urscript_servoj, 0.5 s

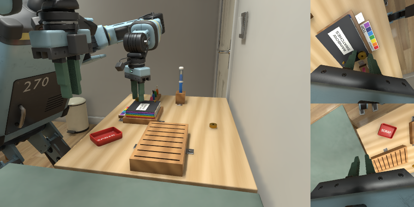R joints 148 48 -96 120 -67 93 -110, 414 -198 199, 0 1 -100, -2 100 1, 17. L joints 139 49 -110 137 94 -77 147, 360 188 63, 0 0 -100, -88 47 0, 33. Torso joints 357. Base. Camera 755 -526 320, -39 86 -33, 91 40 -2
servoj([2.5757, 0.8447, -1.6728, 2.0943, -1.1683, 1.6233, -1.9117]) # right
rq_move(215) # right
servoj([2.4337, 0.8554, -1.9182, 2.3828, 1.6479, -1.3500, 2.5645]) # left
rq_move(177) # left
set_torso([0.357])
set_base([0.000, 0.000, 0.0000])

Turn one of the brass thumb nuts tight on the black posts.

servoj([2.5722, 0.8447, -1.6751, 2.0952, -1.1711, 1.6206, -1.9117]) # right
servoj([2.4348, 0.8535, -1.9262, 2.3820, 1.6454, -1.3443, 2.7203]) # left
set_torso([0.359])
